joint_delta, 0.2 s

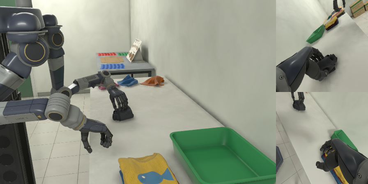R joints -29 -43 58 125 68 -69 -51, 280 -282 917, 8 5 -100, 85 53 9, 41, tips 15 19 124, 21 75 125, 4 75 125, -12 76 122, -27 78 110. L joints 47 9 -14 85 59 -98 -92, 410 230 852, 15 -30 -94, -40 85 -34, 44, tips 15 -17 124, 21 -76 125, 4 -76 126, -12 -77 122, -27 -79 109. Torso joints 650. Base. Camera 300 -1071 1377, 17 94 -31, 98 -18 -1

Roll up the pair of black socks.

R500500500500500500500501t500500500m500500500r500500500l500500500 L495499493526461501527499t500500500i500500500m500500500r500501500l500500500 B500500500
